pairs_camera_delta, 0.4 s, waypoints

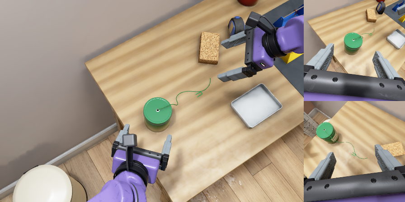R 197 -108 814, -66 19 73, 17 -90 39, 94. L -12 86 737, 21 -49 84, 97 24 -10, 94. Camera 892, 0 -40 -92

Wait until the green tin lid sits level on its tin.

done
